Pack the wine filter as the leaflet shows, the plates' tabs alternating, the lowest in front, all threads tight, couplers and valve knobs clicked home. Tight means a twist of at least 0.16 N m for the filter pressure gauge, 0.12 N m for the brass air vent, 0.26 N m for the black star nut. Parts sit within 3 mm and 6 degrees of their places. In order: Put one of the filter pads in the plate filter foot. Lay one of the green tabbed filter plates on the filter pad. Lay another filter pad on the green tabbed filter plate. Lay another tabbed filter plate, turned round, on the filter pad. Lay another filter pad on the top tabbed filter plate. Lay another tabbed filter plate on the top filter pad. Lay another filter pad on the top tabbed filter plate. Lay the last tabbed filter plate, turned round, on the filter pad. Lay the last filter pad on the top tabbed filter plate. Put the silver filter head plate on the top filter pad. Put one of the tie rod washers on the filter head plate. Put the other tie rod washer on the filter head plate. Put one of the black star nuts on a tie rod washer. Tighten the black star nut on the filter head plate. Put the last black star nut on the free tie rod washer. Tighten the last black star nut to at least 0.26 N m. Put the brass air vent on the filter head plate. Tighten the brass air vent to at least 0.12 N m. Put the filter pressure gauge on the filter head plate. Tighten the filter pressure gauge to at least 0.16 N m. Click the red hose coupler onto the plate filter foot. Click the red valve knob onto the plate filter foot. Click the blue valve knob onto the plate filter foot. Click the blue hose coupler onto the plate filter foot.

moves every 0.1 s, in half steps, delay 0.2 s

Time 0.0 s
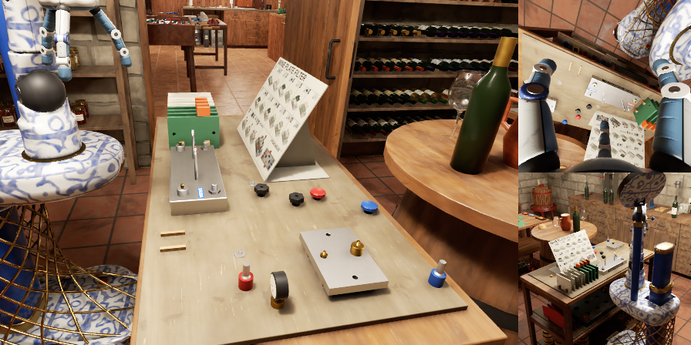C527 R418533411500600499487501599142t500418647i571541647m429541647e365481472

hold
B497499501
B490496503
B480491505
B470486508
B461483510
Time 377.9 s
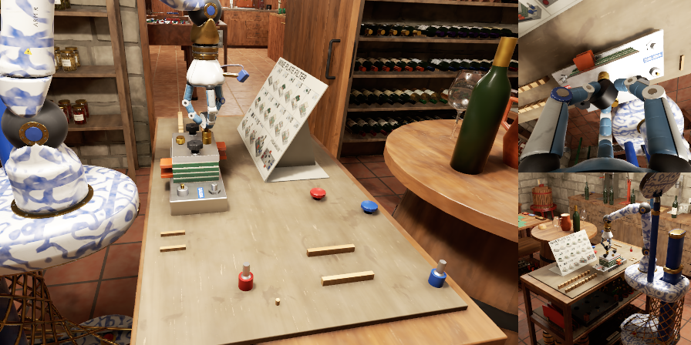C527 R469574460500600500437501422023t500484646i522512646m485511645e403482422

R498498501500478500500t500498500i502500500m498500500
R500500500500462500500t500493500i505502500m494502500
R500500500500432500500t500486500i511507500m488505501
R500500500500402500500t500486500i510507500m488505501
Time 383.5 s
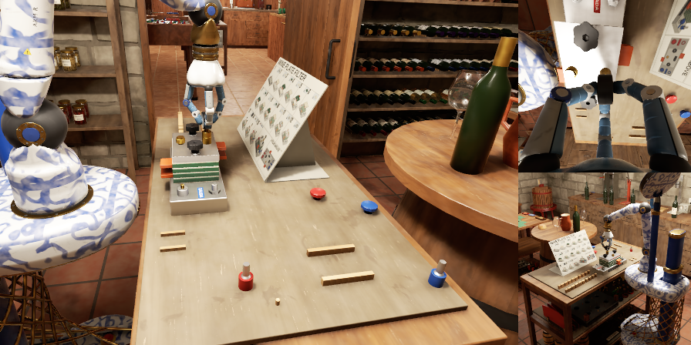C527 R469574459500600500597500476020t500484646i517509643m484510645e403482422

Rt499524485i488492494
hold
hold
R501498504500506500500t499522486i489492494
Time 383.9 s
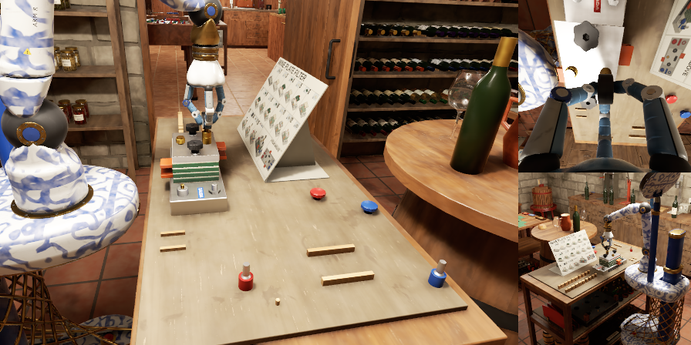C527 R469574459500600500597500477019t500485645i517509643m484510645e403482422

R501498504500512500500
R501500504500514500500t499522487
R501498504500516500500
R501498504500516500500
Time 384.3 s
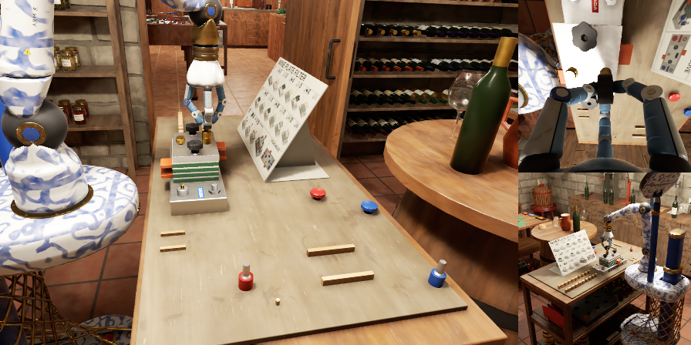C527 R468574458500600500596500472019t500485645i518509643m485510645e403482422

R502498506500514500500
R502498506500512500500
Rt499521487m518476483
R501500502500498500500
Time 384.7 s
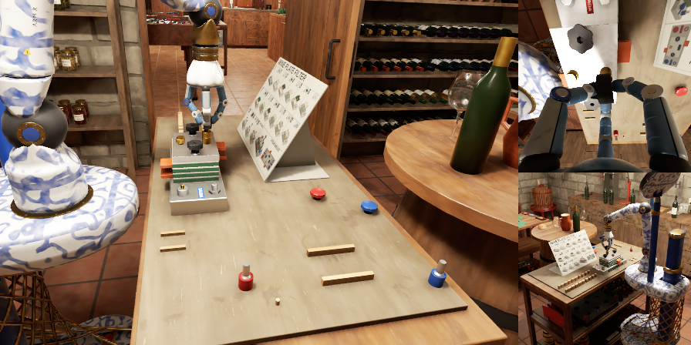C527 R468574458499600500593501463019t500485645i519508643m486511645e403482422

hold
Rt499523486i487495494m516476483
hold
hold
